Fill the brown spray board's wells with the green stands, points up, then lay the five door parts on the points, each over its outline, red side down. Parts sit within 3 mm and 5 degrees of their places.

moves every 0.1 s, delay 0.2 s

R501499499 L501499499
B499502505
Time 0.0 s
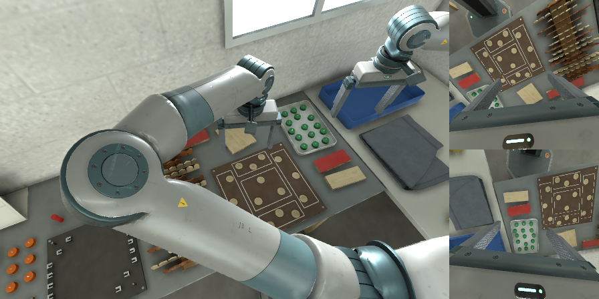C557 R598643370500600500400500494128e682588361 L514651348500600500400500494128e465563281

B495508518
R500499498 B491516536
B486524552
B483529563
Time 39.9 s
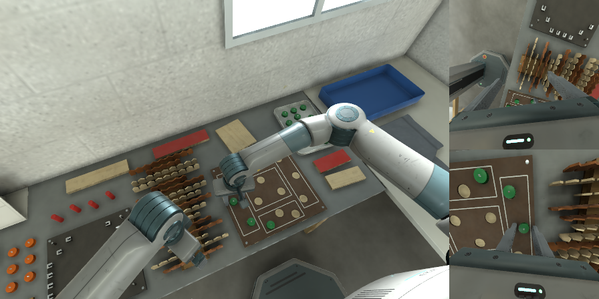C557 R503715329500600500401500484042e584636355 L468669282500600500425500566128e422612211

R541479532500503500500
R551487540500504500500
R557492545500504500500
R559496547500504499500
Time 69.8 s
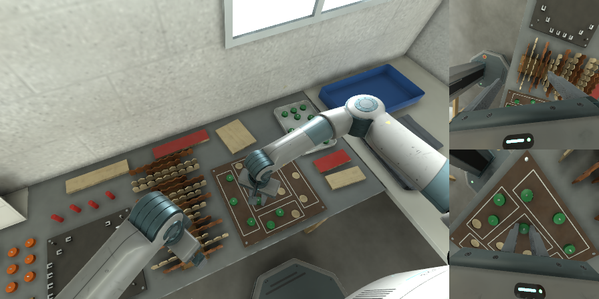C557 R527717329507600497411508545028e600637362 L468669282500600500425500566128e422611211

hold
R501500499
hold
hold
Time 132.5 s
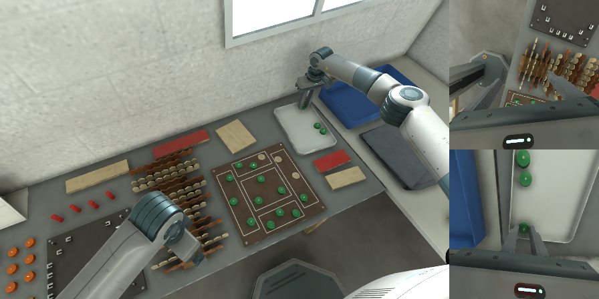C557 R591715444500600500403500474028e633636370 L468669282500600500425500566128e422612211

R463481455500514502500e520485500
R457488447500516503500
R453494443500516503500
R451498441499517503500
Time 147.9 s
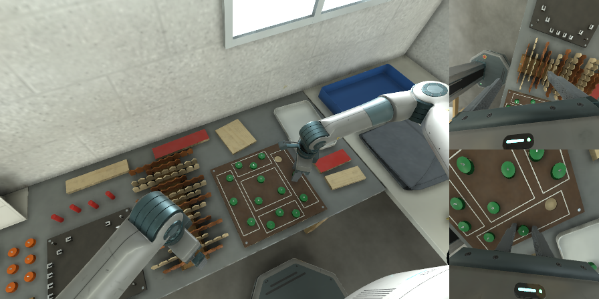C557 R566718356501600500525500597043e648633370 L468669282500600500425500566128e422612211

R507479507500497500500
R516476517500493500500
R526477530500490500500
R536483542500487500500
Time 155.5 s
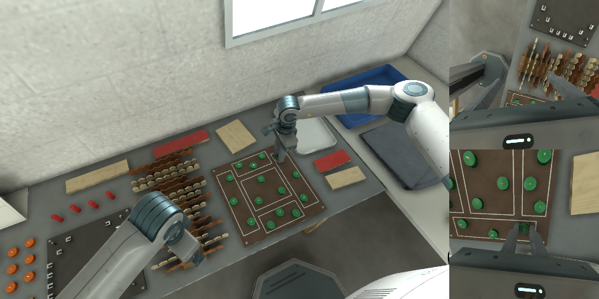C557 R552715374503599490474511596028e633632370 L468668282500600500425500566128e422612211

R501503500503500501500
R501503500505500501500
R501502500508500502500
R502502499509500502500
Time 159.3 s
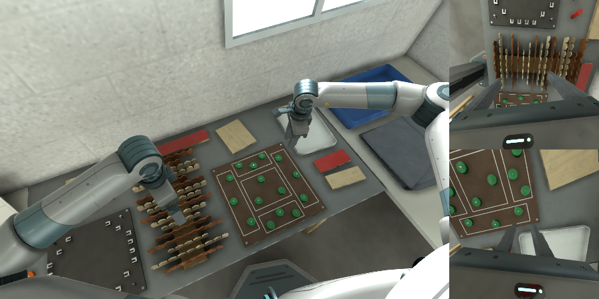C557 R561699381501600500500500600042e642622355 L455669314501600500445500584128e394611257

hold
hold
hold
hold
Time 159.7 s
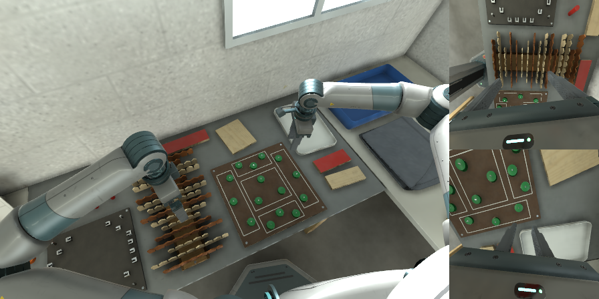C557 R563698381500600500501500600042e643622354 L457668314500600500446500584128e393611259

hold
hold
hold
hold
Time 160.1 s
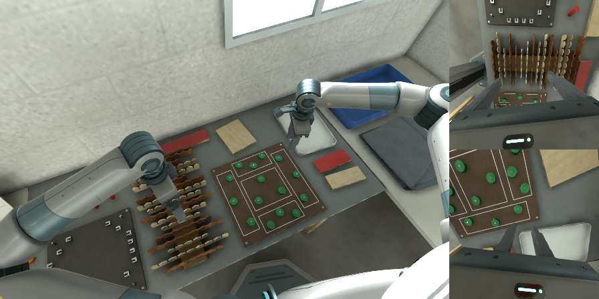C557 R562699381501600500501500600042e642622354 L456669315500600500446500584128e393612259

hold
R506500496500499500532
R513501492500498500500
R527503484500496500500
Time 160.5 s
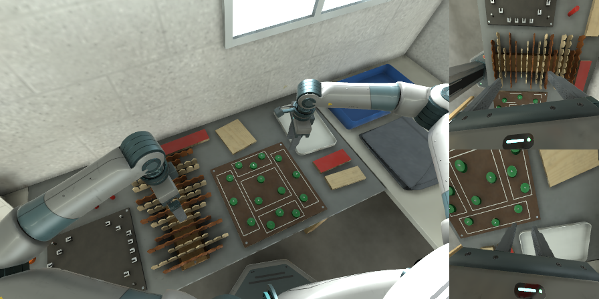C557 R562699381500600500501500600043e642622354 L456669315500600500446500584128e393612259

R539505476500494500500
R551506470500492500500
R559507465500491500500
R563508463500490500500
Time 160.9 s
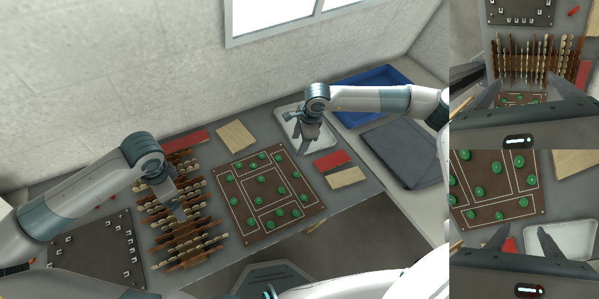C557 R570700376501600500497500600074e649622352 L456669315500600500446500584128e393612259

R564509461500490500500
R564509461499490500500e563505462
R564509461499490500500e561504458
R563510462499490500500e557503456
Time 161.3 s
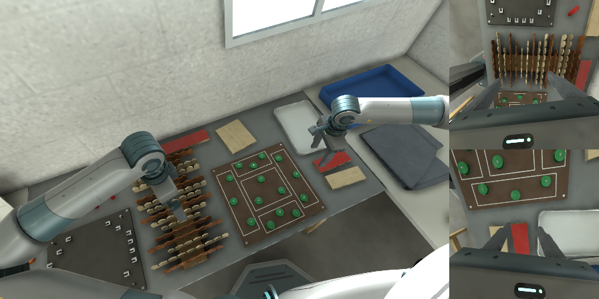C557 R589703366500600501486499599074e668624344 L456668314500600500446500584128e393612259

R560513464499490500500
R548516470499492500500
R534519479500493500500
R519518487
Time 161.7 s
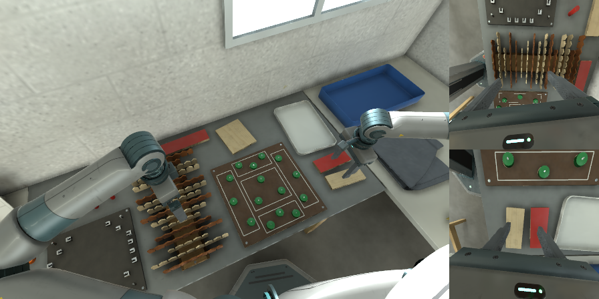C557 R609706355500600500476500597074e687625331 L457668314500600500446500584128e393612259

R509515494
R503510497
hold
hold
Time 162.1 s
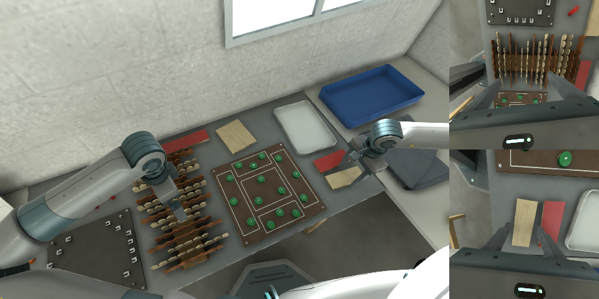C557 R615712351500600500471500596074e694628324 L457668315500600500446500584128e393612259

hold
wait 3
R499499499
hold
hold
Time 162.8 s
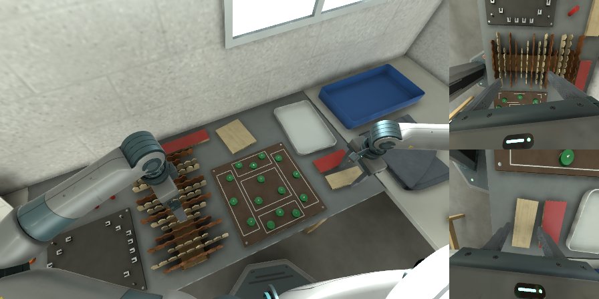C557 R615713351500600500471500596074e694629323 L457668315500600500446500584128e393612259

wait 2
R500504499
R501509499499500500500
R501515499
R501518499
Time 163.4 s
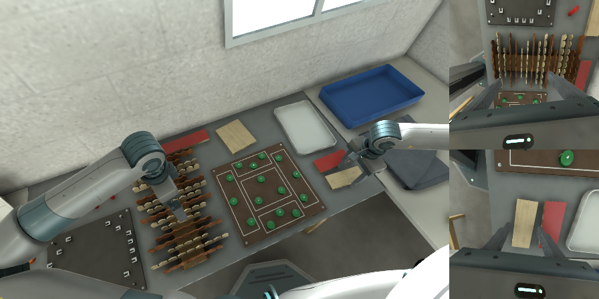C557 R615713351500600500471500596074e694629324 L457668314500600500446500584128e393612259

R500517499
R500513499
R500508499
hold
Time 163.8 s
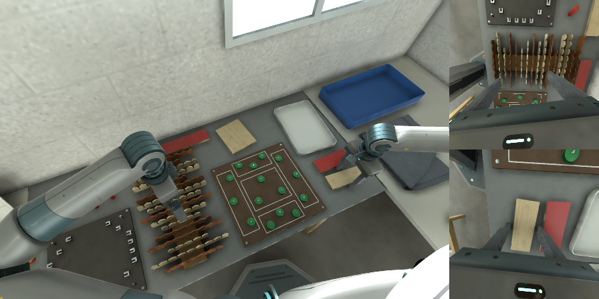C557 R615718351500600499471501596074e693631324 L457668315500600500446500584128e393612259

hold
R500500499501500500470
hold
hold
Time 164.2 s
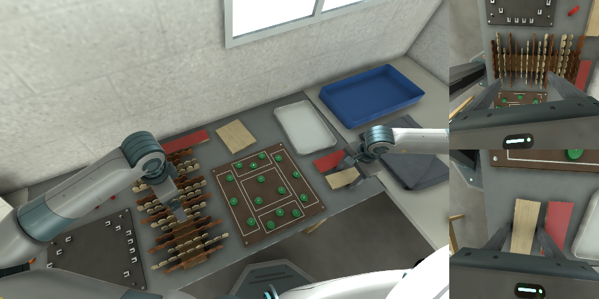C557 R615720351500600499471501596074e693632324 L457668314500600500446500584128e393612259

hold
R501498499
R501492499
R500485499
R497475498e499487502
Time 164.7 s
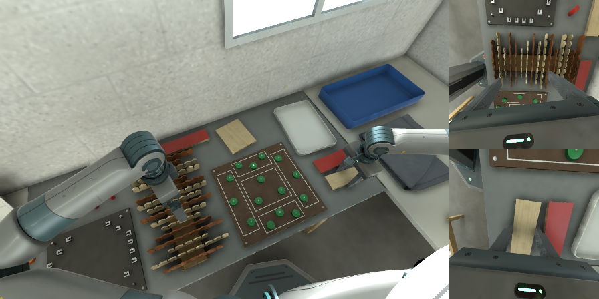C557 R615720351500600500471500596057e693632324 L457668315500600500446500584128e393612259

R492469495e496484505
R480464488499499500500e489481513
R466464481500498500500
R451473473
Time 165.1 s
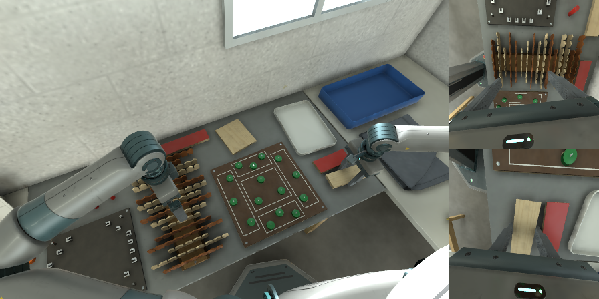C557 R614714350500600500471500596057e693629324 L457668315500600500446500584128e393611259

R441483468500497500500
R435492465e441497546
R432497464499497500500
R431498463
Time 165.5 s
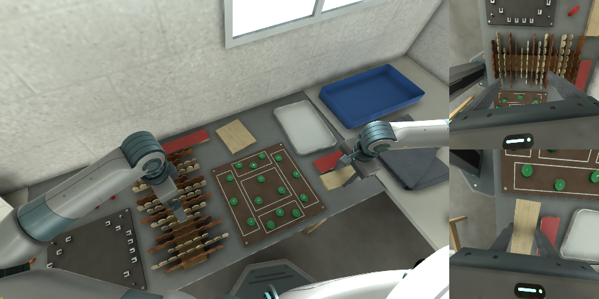C557 R602705344500600500469500595057e685625332 L457668314500600500446500584128e393612259

R431499462499497500500
R430499462500497501500
R431499462500497501500e412505532
R431500463500497501500e413504527
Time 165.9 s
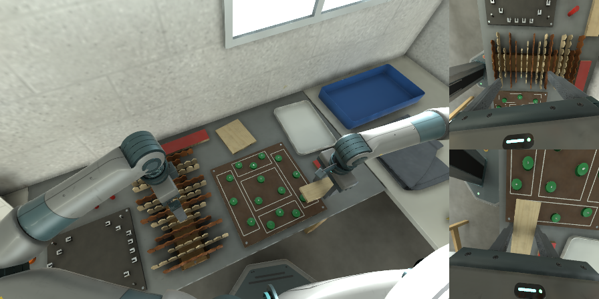C557 R578704331501600500466501594057e656626350 L456668315500600500446500584128e393611259

R434500464
R442503468500498501500
R454506473
R470510482500499501500
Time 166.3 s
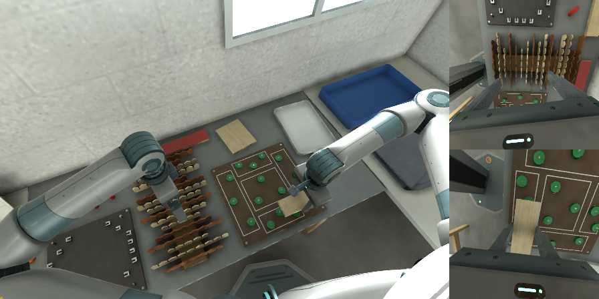C557 R557705320501600500464500593057e629628357 L456669314500600500446500584128e393612259

R485512490
R495513496
R499512498
R500509499
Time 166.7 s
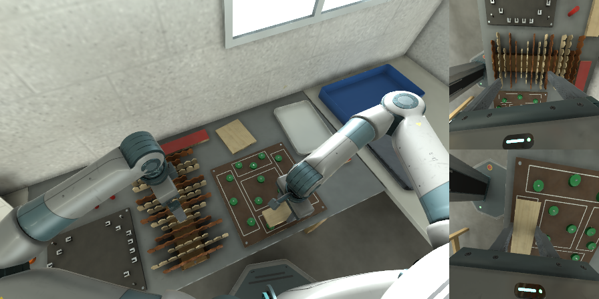C557 R547707314500600500463500593057e619630357 L456669314500600500446500584128e393612259

hold
hold
hold
hold
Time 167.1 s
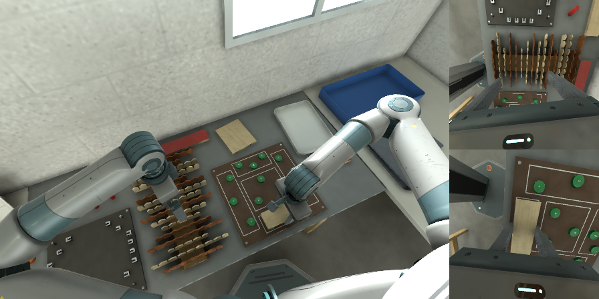C557 R546711314500600500463500593057e618633357 L456668315500600500446500584128e393612259

hold
hold
R502499499
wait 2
R502501499 L504500503500502500500
R502503499 L508502510500505500500
R502505499500499500500 L515506521501510500500
R501505499 L521510533501515500500
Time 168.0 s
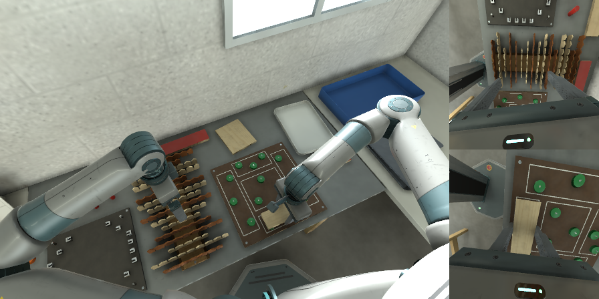C557 R547711314500600500463500593057e619633357 L456669315500600500446500584128e393612259

R501504499 L528514543501520500500
R501503499500500500510 L531516550502523500500e522495555
R501501499500500500509 L534517553502525500500e525496557
L535517554502526500500
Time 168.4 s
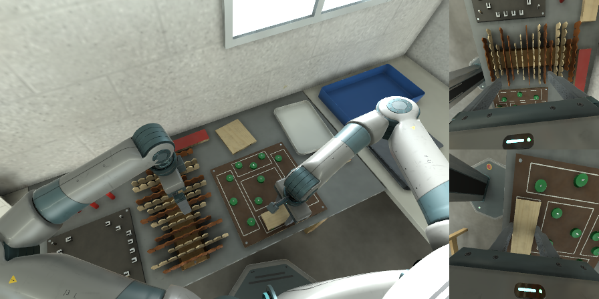C557 R547713314500600500462500592057e619635357 L461671323500600501458500591128e396611269

R501494499 L535517554502526499500
R501487499 L535517555502526499500
R501475499 L535517555502526499500
R502464499 L535517555503526499500e535508549
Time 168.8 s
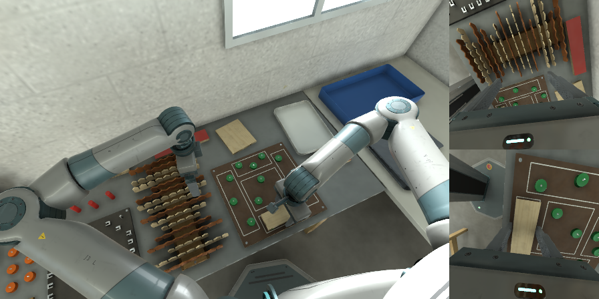C557 R547713314500600500462501592066e619635357 L471677340501600501484499599128e404610287

R507452501 L535518555503526500500e537508547
R515443503 L535517555503526500500e539508545
R528441505 L535517555503526500500e541510544
R541445508 L535517555502526499500e542512542
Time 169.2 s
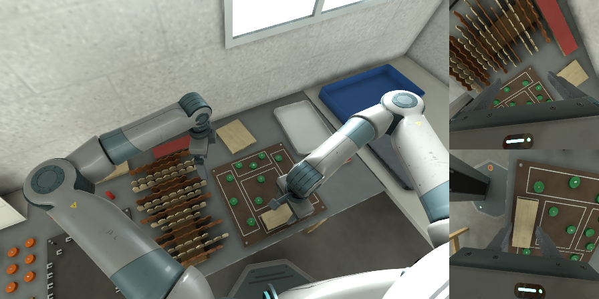C557 R547704314500600500462500592066e619628358 L481682358502600502512497599128e414612302

R554456511 L536517556502526499500
R563467513 L535517556502526499500
R568477515e586488475 L535517556503526500500
R570482516e588492468 L534518555503526500500
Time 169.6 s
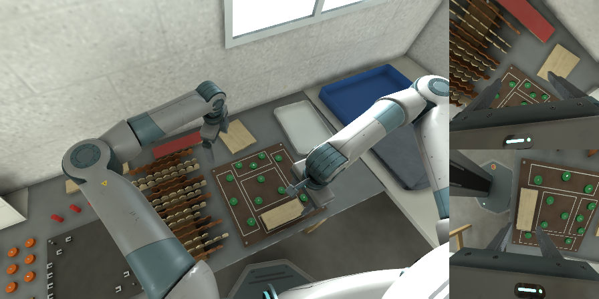C557 R557687317500600500462500592066e632615356 L492688375504600503539496592128e427615316

R571484516e587497462 L533522553503526500500
R571485515e585500456 L531527549503526499500
R571485515e582502450 L525537539503525499500
R571485515e577503445 L518543529503523499500
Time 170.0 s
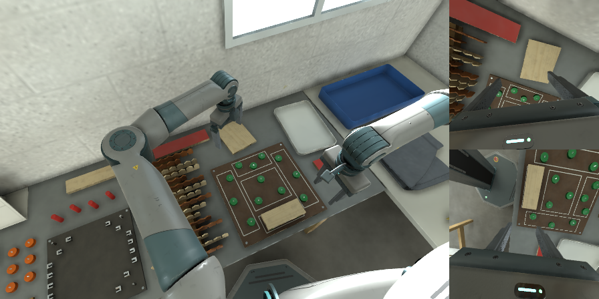C557 R578680322499600500462500592066e659612347 L502694392505600503563495578128e442620327

R570485515e574505441 L510544517502520500500
R570485516 L504538508502516500500
R570485516 L501528502
R569485516 L499520499
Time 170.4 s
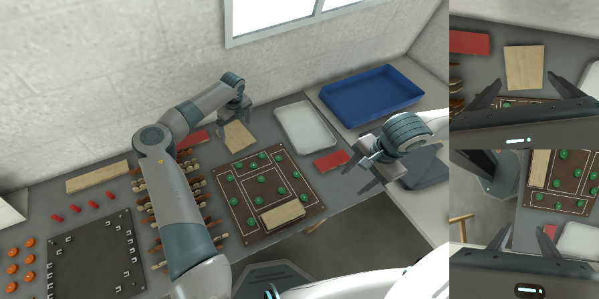C557 R600676328499600499462500592066e685612331 L509706403507600503580493559128e453628333

R566486515 L499511499501502500500
R560487513
R547490510
R533492507
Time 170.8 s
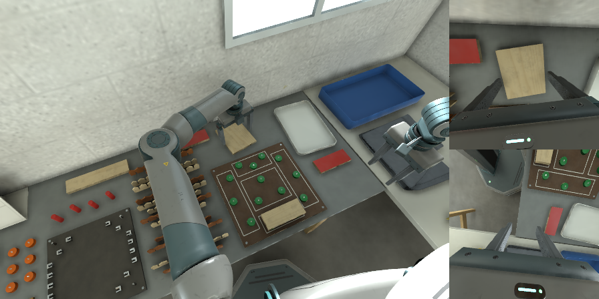C557 R622671334499600499462500592066e703615312 L509714404507600504585492552128e454633334

R518495503
R508497501
hold
hold
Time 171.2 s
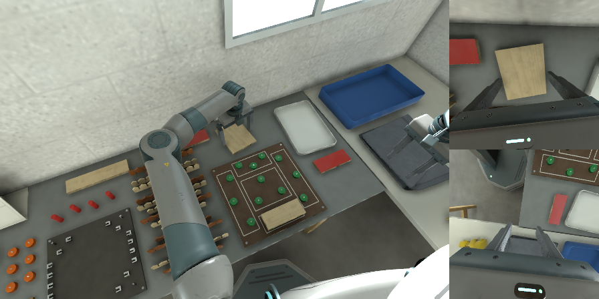C557 R635669337500600499462500592066e710617301 L509715404507600504585492551128e454633334

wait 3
R498499499 L498499499
R496499499 L497499499
hold
hold
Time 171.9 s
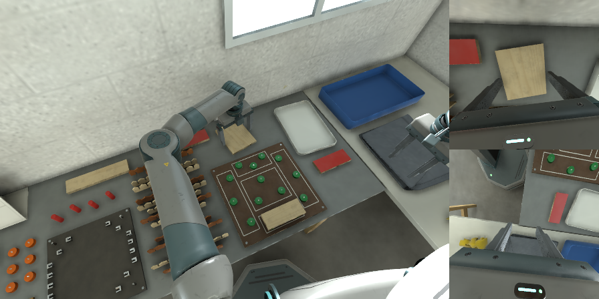C557 R635669337500600500462500592066e710617301 L509715404507600504585492551128e454633334

hold
hold
L499502498
L499505498
L499507498
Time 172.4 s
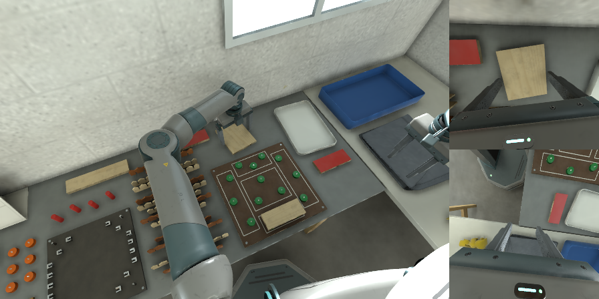C557 R635669337500600500462500592066e710617301 L509715404507600504585492551128e454633333

L500506499
L501504500
L502502501
L502504500498500503500
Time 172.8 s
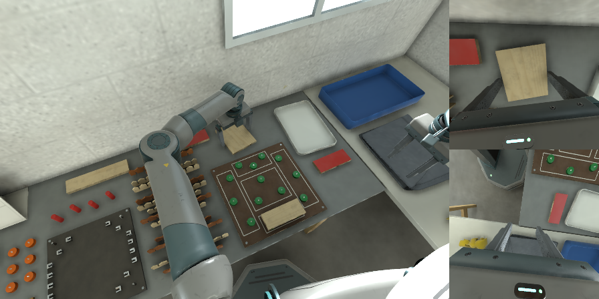C557 R635669337500600500462500592066e710617301 L509717404506600504585492552128e454634333

L501507499496500506500
L500507498496500507500
hold
hold
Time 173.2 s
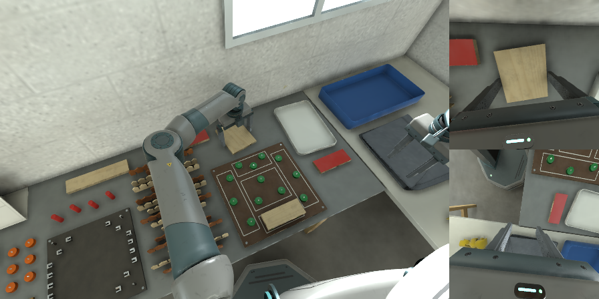C557 R635669337500600500462500592066e710617301 L509718404504600502586495552128e457635335

hold
L498499498
L499499498500500500483
hold
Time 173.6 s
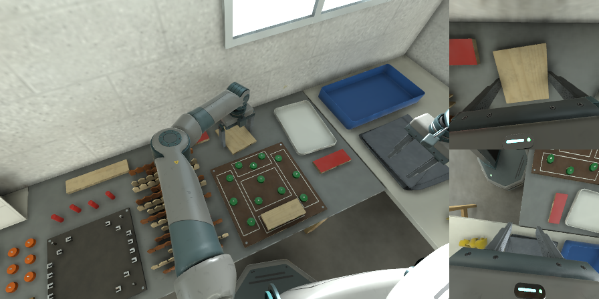C557 R635669337500600500462500592066e710617302 L509720404500600500586500552128e460635336

hold
L499499499
L499498499
L499493499
L499486499
L500479498501498500500e499486501
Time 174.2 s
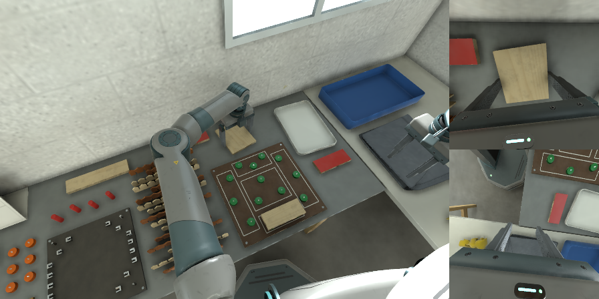C557 R635669337500600500462500592066e710617301 L509720404500600500586500552125e460635336

Re500496500 L500475497501495499500
L501469493500489500500
L503465488500484500500
L508463480500479500500
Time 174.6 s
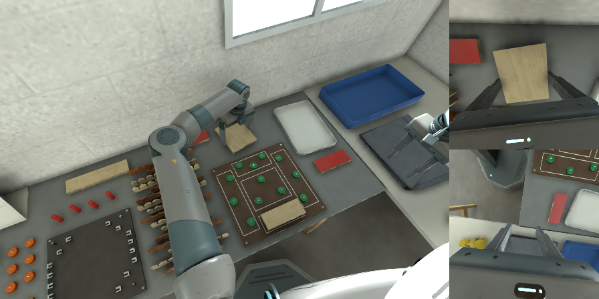C557 R635669337500600499462500592066e710617301 L509715404500600500585500553125e459632336

L512466471500476500500
L515473462500474500500
L517483456499473500500
L519490453499473500500
